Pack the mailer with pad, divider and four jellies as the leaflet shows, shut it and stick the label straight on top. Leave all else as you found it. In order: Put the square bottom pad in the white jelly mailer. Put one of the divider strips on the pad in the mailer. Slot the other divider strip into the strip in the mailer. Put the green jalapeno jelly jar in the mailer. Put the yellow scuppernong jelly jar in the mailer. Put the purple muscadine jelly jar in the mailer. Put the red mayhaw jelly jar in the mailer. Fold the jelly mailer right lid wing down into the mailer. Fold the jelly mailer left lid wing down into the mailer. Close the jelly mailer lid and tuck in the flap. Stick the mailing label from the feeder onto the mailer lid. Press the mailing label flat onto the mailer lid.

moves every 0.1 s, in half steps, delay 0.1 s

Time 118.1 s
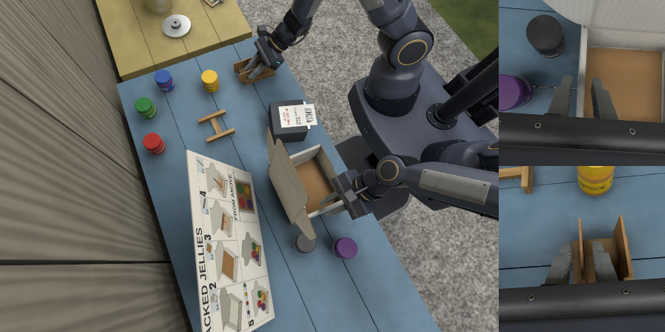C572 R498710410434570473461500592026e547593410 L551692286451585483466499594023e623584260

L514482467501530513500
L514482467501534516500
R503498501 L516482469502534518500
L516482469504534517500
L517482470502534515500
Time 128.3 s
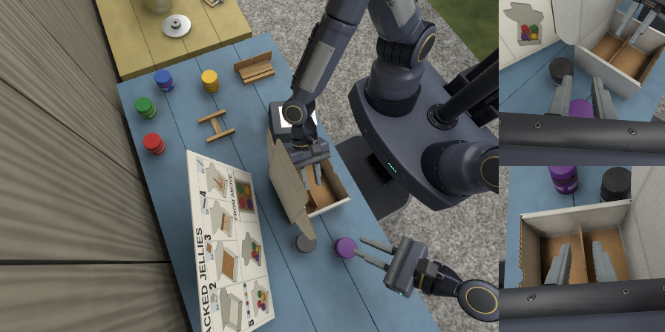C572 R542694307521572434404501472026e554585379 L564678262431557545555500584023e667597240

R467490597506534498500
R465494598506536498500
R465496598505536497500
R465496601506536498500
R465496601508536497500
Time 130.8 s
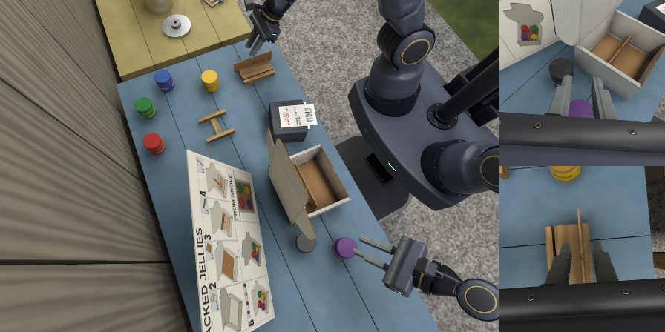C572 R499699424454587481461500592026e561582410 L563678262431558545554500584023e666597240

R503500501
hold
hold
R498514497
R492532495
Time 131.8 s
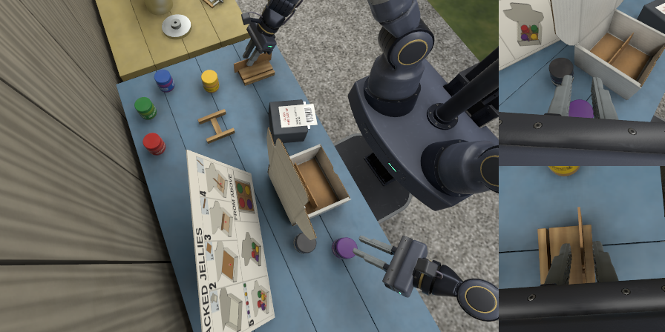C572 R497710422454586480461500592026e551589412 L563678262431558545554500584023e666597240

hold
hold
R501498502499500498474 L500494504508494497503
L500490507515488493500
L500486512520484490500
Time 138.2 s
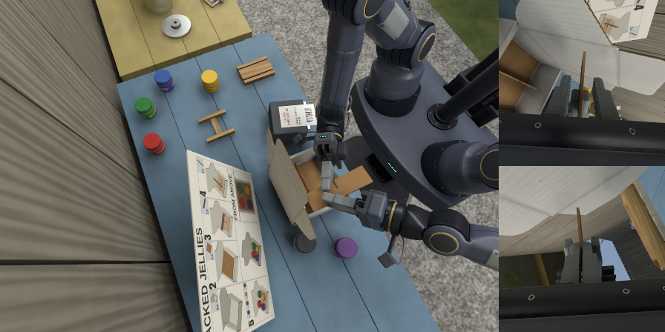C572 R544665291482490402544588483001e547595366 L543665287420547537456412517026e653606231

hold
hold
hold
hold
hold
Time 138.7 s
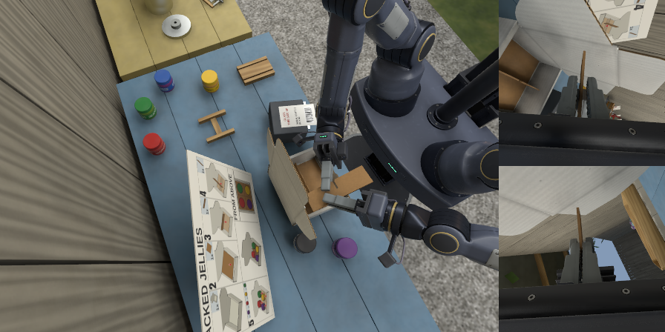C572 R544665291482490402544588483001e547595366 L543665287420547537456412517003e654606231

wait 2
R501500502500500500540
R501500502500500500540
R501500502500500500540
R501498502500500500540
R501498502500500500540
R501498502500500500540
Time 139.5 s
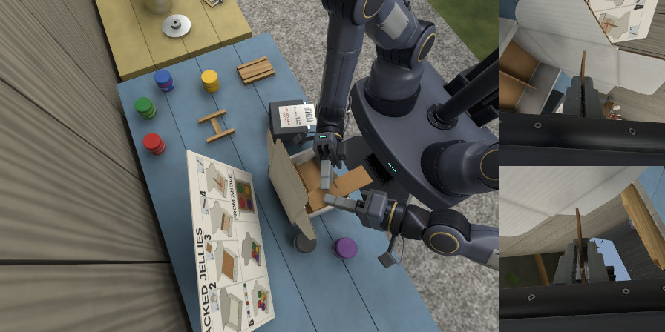C572 R544665291482490402544588483027e547595366 L543664287420547537456412517002e653606231

L501500502
hold
hold
hold
hold
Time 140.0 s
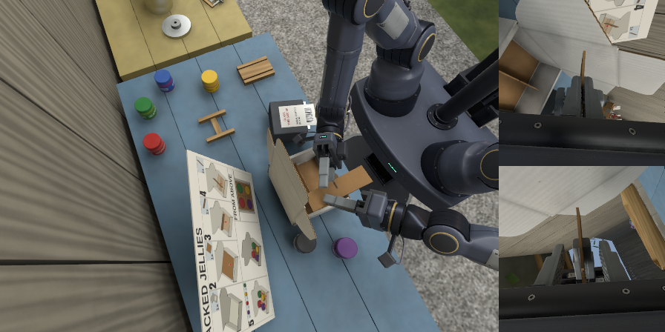C572 R544665291482490402544588483041e547595366 L543665287420547537456412517002e653606231

hold
hold
hold
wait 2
R505500518 L507496500
R507504545499500503500e496500512 L518490495e506412569
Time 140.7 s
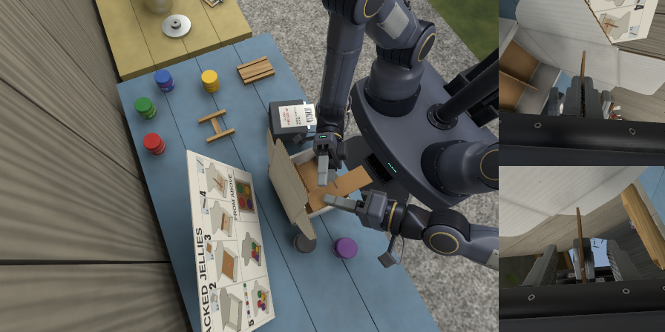C572 R544665292483490402544588483060e547595366 L543664287420547537456412517002e654605232

R499508569504504507500e496496524 L523484495496502500500e505388597
R482510580513508513500e500486538 L516482499491504501500e502422577
R467512575520510520500e509476544 L507492507487506499500
R456512564522512524500e517474541 L498498511483506496500
R450512558525514524500e521474536 L491502515479506497500
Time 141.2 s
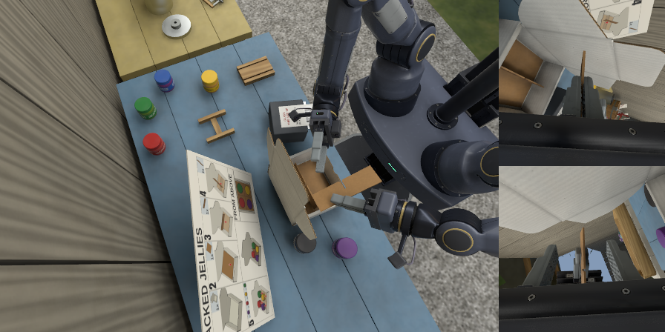C572 R538668311476500403531595492060e548590376 L546662287422551536456414526002e654586250

R450512558526514526500 L489502519477508498500
R452510555523514525500 L489502519477508498500
R450510556523516525500 L489502519477508498500
R448510559526516526500 L490506518477506498500
R450510558525514524500 L491508515479506497500
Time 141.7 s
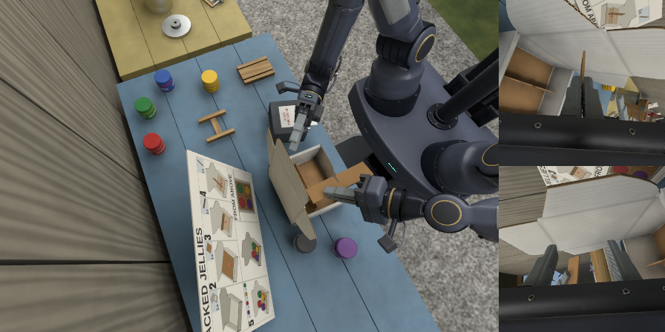C572 R524671326461515409507599513060e553585384 L543663292425559530457423547002e647581257

R450510558525514524500e514490510 L491510515479506497500
R450510558526516526500 L492512517477506498500
R450508556526516526500 L494516513476504496500
R448508559526516526500 L494518513476504496500
R445508559525514524500 L495518515477504498500
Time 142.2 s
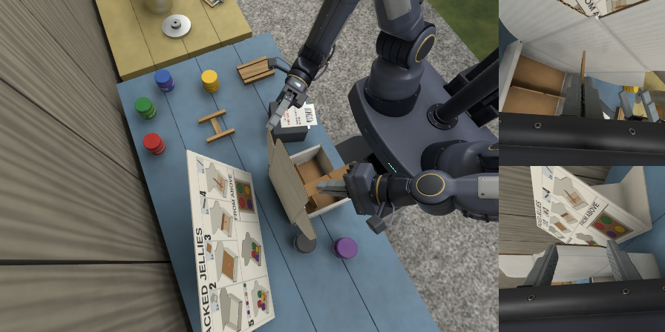C572 R510674342444524421488592537060e556583387 L540667295428567520458436564002e639576269

R440510555528514522500 L498522511476502496500
R434510552529516519500e500502488 L498522508475502497500
R426508552530516517500e499502484 L498522511475504497500
R420510549532516513500e500502481 L499526510476502496500
R414510548535516511500e498504478 L498524511476502496500
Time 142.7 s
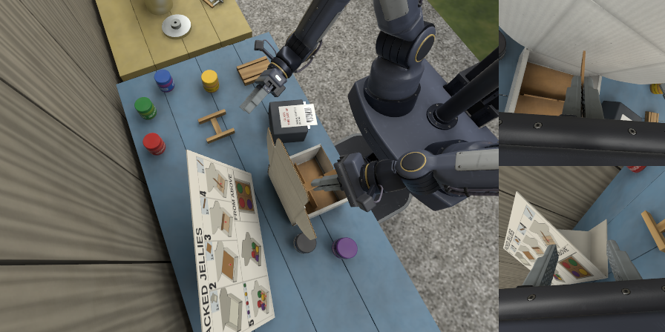C572 R491677356430533437480575562060e555583385 L539673298431572506458453577002e630574279

R411510543535516506500e496506472 L498524511476502496500
R405508537535516503500e493510467 L496522509477502498500
R405508533535516499500e490514462 L498522508477502498500
R398508530536518496500 L499522510476502496500
R397508525535518492500 L498522511476502496500
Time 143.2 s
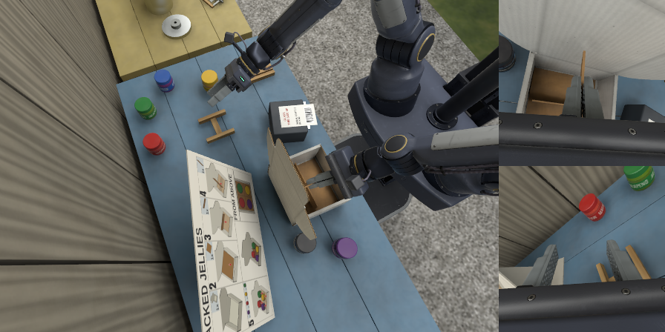C572 R464680366422549461489550586060e553587376 L538680301433574491458472587002e621574288

R399508520534518490500 L496522509477502498500
R417506515528516492500 L498518508480502499500
R444504509519510493500 L499510506487502499500
R465500508511506495500 L502506503492502498500
R471500507511506498500 L504506502493502500500
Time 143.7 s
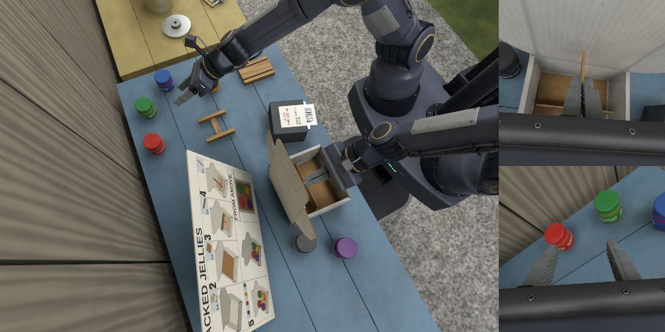C572 R444682370423561482502530595060e547592375 L537684302434573481460487591002e615576296

R470504505512506497500 L501506502493500500500
R471508502511506495500 L501506502494500499500
R467500507511506498500 L500504504494500499500
R465494508511506498500e466528603 L500504504493502500500
R462492510512506497500e466536584 L501504502493500500500
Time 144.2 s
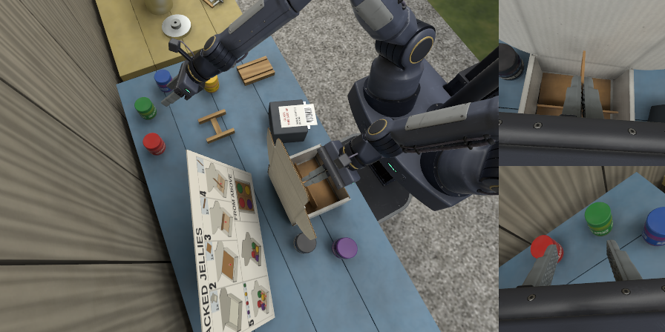C572 R435683372424565494509520598060e540597391 L536686303435572477460493592002e612577299

R462496510514506496500e468540539 L501504502494500499500
R462502500513506494500e470542512 L501504502494500499500
R456508505513508494500 L501504502494500499500
R440528510517508494500 L501504502494502499500
R438544511518508495500 L502504499496502500500
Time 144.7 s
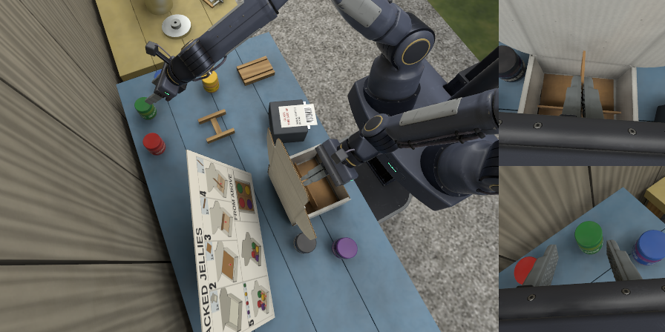C572 R421686375428569508516505599060e530611394 L536688304435572473461499592002e610578302

R459548507511506498500 L502502499
R484534501 L503500501
R496516500501500502500
hold
hold
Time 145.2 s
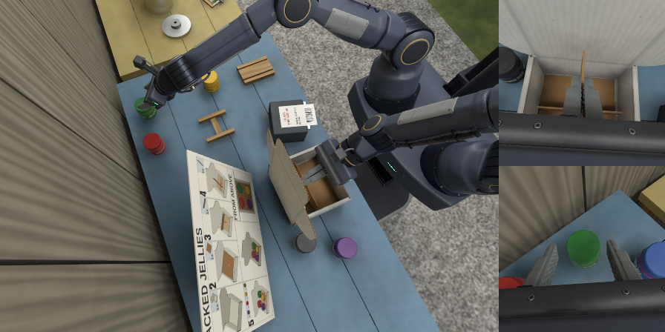C572 R415694376429569513519500598060e525621391 L536688304435571473461500592002e609578302

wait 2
R503496498 L503498498
R505496497
R505496497
L503500498
hold
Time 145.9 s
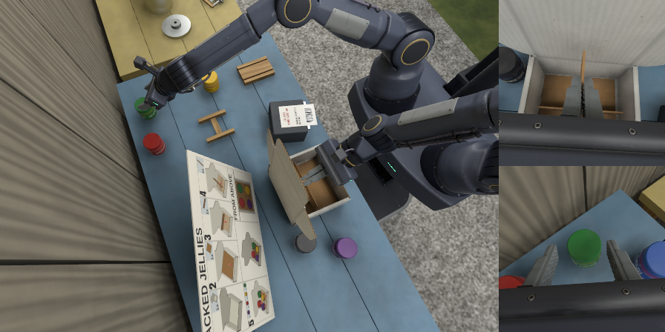C572 R415694376429569513519500598060e525621391 L536688304435571473461500592002e609578302

hold
R494514502500500500518 L493514497
R483532504 L487530494498500501500
R477544505 L488538496
R478542507 L496536498
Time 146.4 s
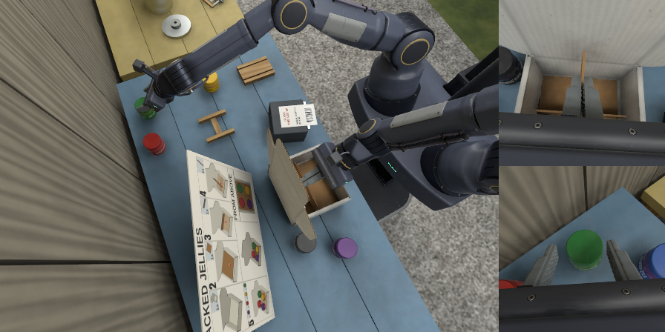C572 R412700376430570513519500598060e522628390 L534694303435571472461500592002e603582303

R483532506 L502530499
R488522503 L503526498
R494512502 L502524499
L501524502
L502520503
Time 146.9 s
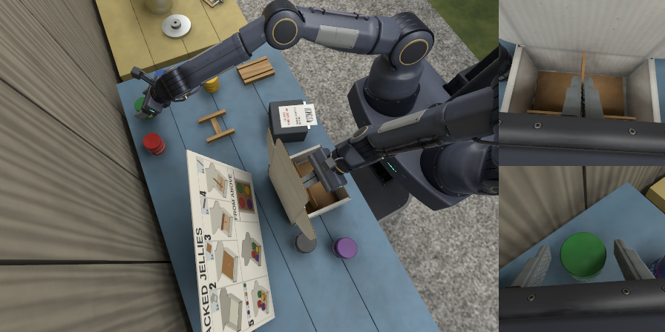C572 R408706377429570513519500598078e520637390 L533701303435571472461500592002e596587303

L502518503
L501522502
L503526501
L502528499
L502526499
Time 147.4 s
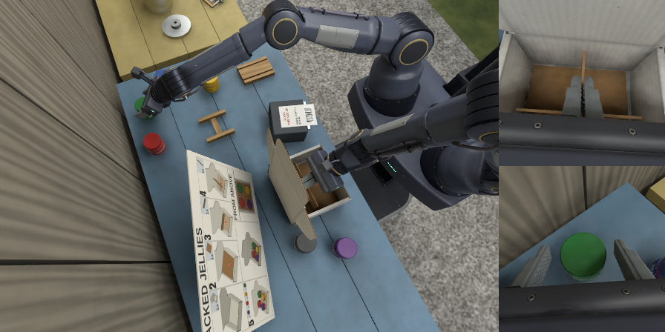C572 R408706377429570513519500598078e520637390 L533708304435571472461500592002e590592303

L502514499e488512508
hold
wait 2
R504498500500500500460 L503500501500500500540
R504498500500500500460 L503498501500500500540
R503496501500500500460 L503498501500500500540
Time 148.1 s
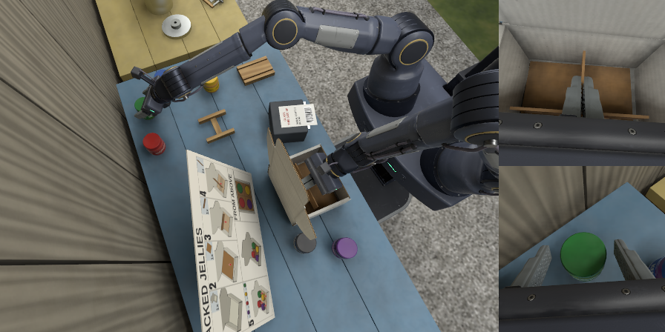C572 R408706377429570513519500598078e520636390 L533710304435571472461500592002e589594304

R503496501500500500460 L502498499500500500540
R503498498500500500460 L502500499500500500526
R503498498501500502490
R503498498501500502490
R502498499500500500490
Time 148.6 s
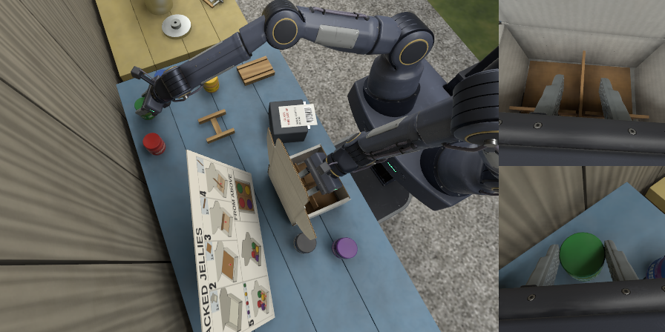C572 R408706377429569514519500598054e520636390 L533710304435571472461500592044e589594305

hold
hold
R504488500 L502488499
R503468498 L502472499
R502438499 L504446500
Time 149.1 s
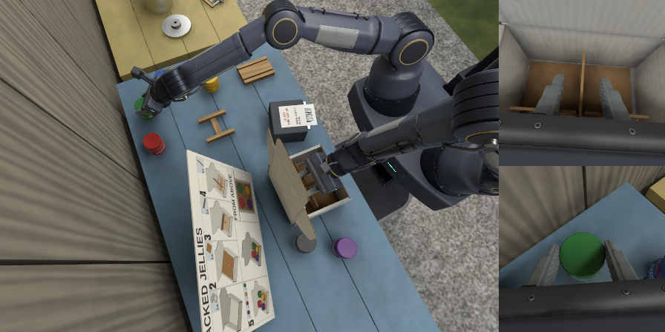C572 R408705377430570513519500598054e521635390 L533709304435571472461500592044e591592304

R504410500 L505422497500502500500
R518398498 L506418494499510498500
R536396493499502498500 L506430487500522496500
R563416488498504497500 L509448480500532496500
R589444483497508495500e550402504 L509458477501536494500
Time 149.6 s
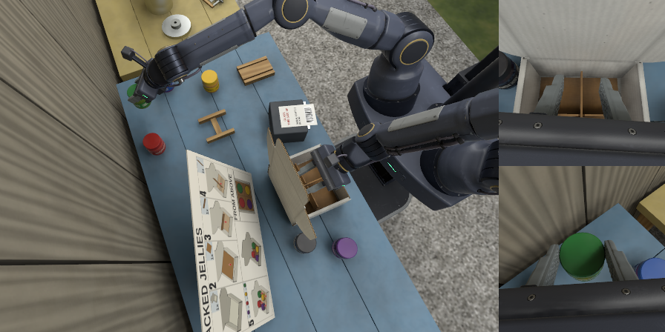C572 R413682376430570514520501598054e527616394 L534691302434572479472501596044e609579296

R606464484498510494500e557404499 L510460479500538493500
R611474484497510492500e558416501 L512462478500536493500
R611478484496508493500 L513462480498536494500
R611480481496508493500 L512464478500536496500
R612480483497510492500 L515466476501538494500
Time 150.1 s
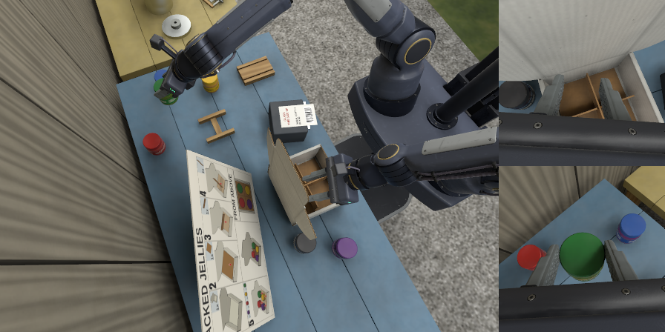C572 R441674372435574516527502596054e543593395 L536680296435576502506503600044e623574287

R614480482497510492500 L518470469502538496500
R613482480 L524476468503538501500
R613488480 L528482463504538502500
R613494480501500497500 L532486461505538504500
R612500478502498499500 L535490459506536506500
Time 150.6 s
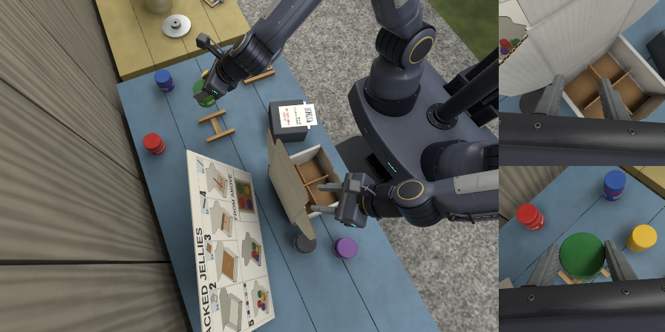C572 R471670367439577518532503595054e560580398 L542674287441577526541500591044e634575273

R608506476504492502500 L537496455507534507500
R605512475503488505500 L541500453510536508500
R605516471504488507500 L546506449512536511500
R603518465506488506500 L551512446513534513500
R596520450506490506500 L551514446513532513500
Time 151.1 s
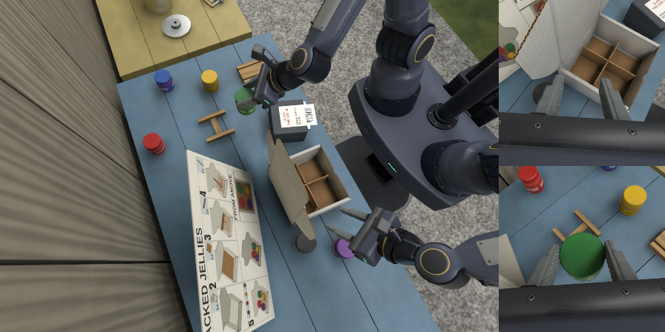C572 R500672360434574515523501597054e569576399 L553674274448568551569498573044e636579262

R586520438504494507500 L549516447513530513500
R574520422503502505500 L542516454510526512500
R561518409502508503500 L532512468508518509500
R547514403499512503500 L520504483505510504500
R537512403499514503500 L508500495501506502500
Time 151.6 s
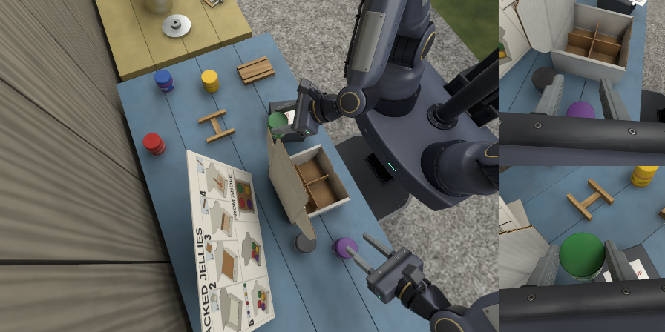C572 R520678339431570518524498597054e564579378 L564678262455557568583500556044e633586253

R530512402498516501500
R528510403498514501500
R525508420498512501500
R520506442498510501500
R510502467
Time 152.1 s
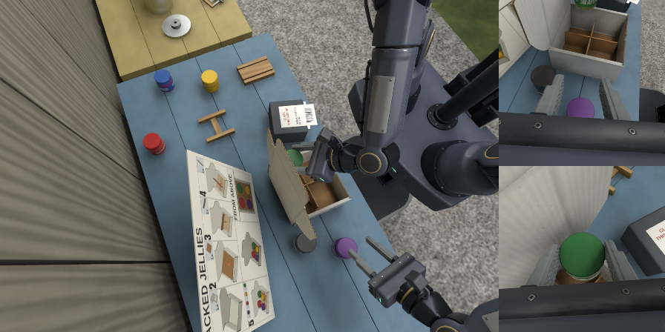C572 R527681315433570527537499593054e564587355 L564678262456557569584500554044e632586253

R504500488
hold
hold
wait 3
R499498506 L500498504
R498498508 L499498506
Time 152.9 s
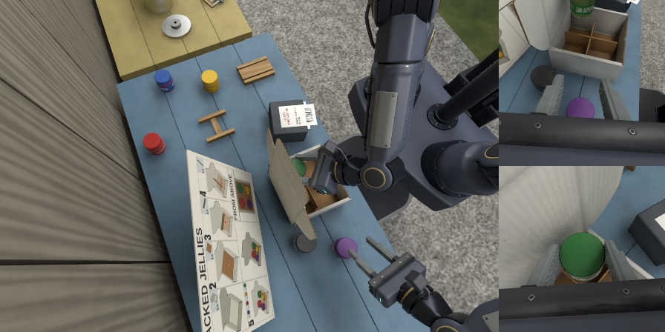C572 R528681312434570527537500593054e564588354 L564678262456557569584500554044e632586253

hold
hold
R501498502
hold
R501512502
R499532503499502503500
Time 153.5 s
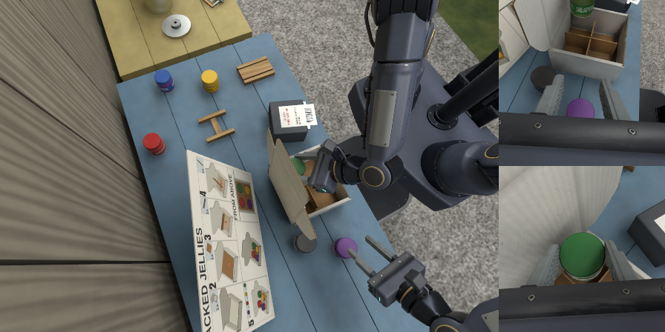C572 R528682312433570527538500593054e563588354 L564678262456557569584500554044e632586253

R499554503
R502572503
R500574504
R502564503
R501548502 L502498503
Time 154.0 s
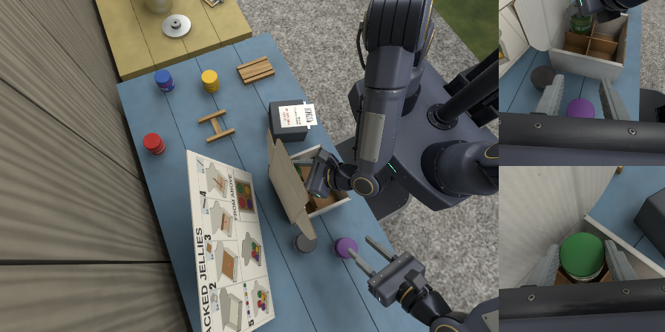C572 R527699313433569528538500592054e560597343 L564678262456557569584500554044e632586253

R501530502
R501516502
hold
hold
R501500502499500498510
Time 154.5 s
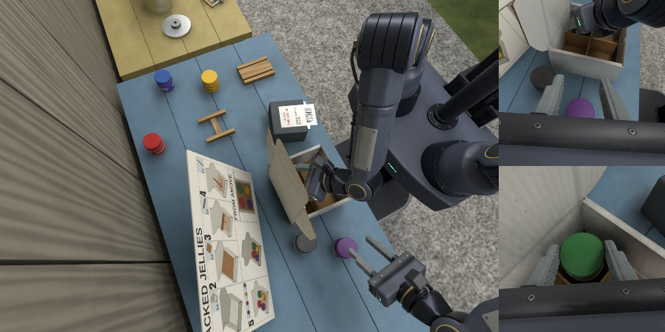C572 R528705313433569528538500592054e560600341 L564678262456557569584500554044e632586253

R501500502499500498508
hold
hold
hold
hold
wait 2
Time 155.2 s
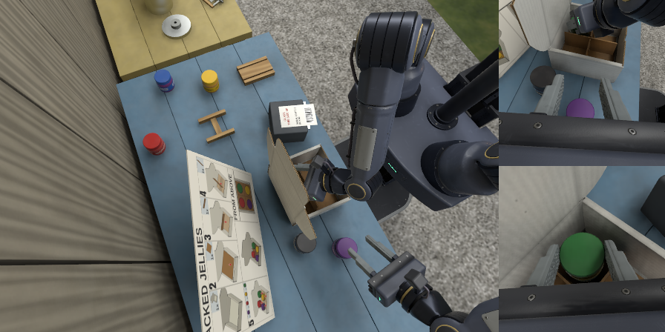C572 R528705313433569528538500592062e560600341 L564678262456557569584500554044e632586253

hold
hold
R500494504
R500480504
R500462504
R501440509503500501500
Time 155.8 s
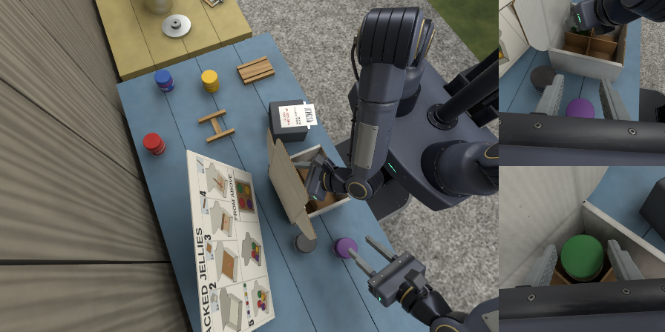C572 R528701313434569528538500592062e560597344 L564678262456557569584500554044e632586253

R503430524506502498500
R509442556513506494500
R513464587519510493500
R510478605522512490500e491478549
R506482613522512490500e487482551
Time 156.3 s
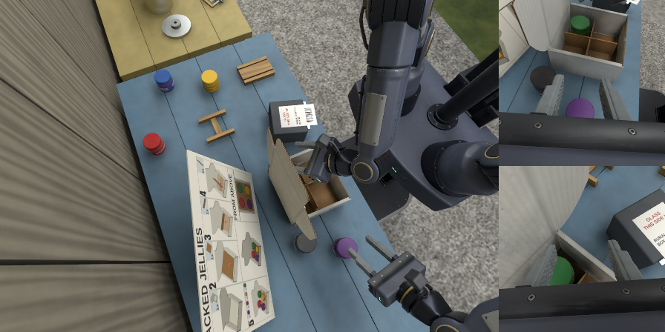C572 R530688329439568540543486589062e561588356 L564678262456557569584500554044e632586253

R489486609516512492500
R471488604508510495500
R449492594501508497500
R434494583496506500500
R425496576493506500500
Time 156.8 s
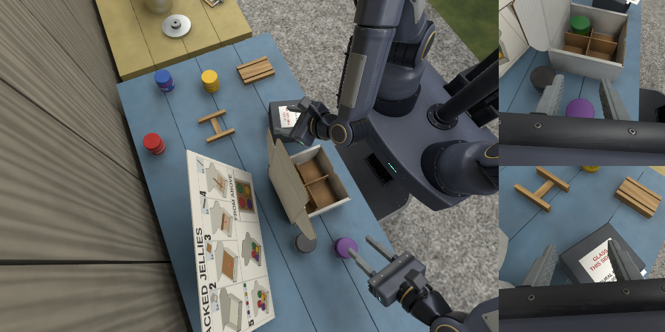C572 R519686356446568549550479584062e558583374 L564678262456557569584500554044e632586253

R425496572491504501500
R423496573489504502500
R421496574488504503500
R422496571488504503500
R424496570489504502500
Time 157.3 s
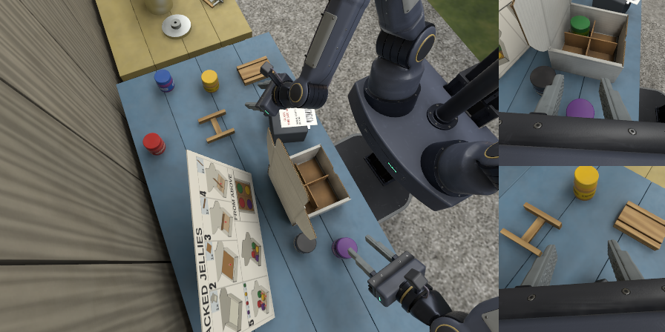C572 R498685375447572544553488584062e557582390 L564678262456557569584500554044e632586253

R424496570489504502500
R424494570489504502500
R423494573488504503500
R425502569488504503500
R431522563491504501500
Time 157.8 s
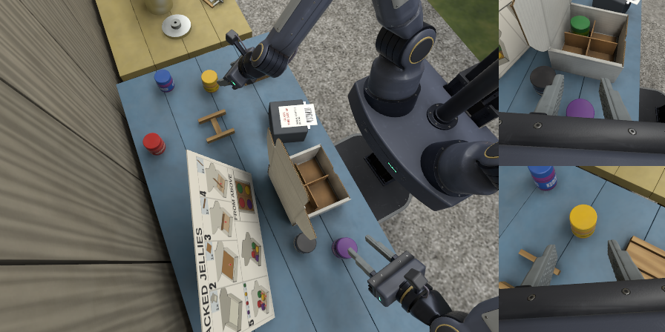C572 R477685394448576539557497582062e555584399 L564678262456557569584500554044e632586253

R446540549493502500500
R468544528
R486536511
R497522502
hold
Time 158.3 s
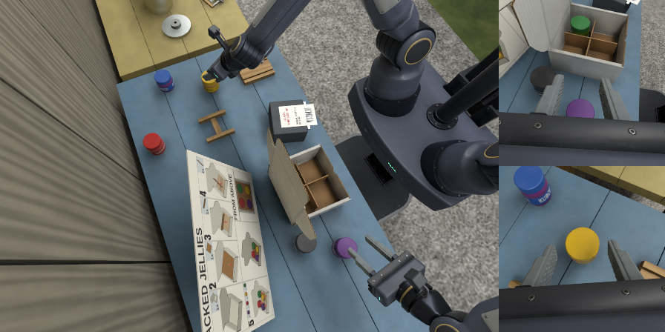C572 R468694401448577537558499582062e547590399 L564678262456557569584500554044e632586253

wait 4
R502498499
hold
hold
R501500502498500501515
R496514505
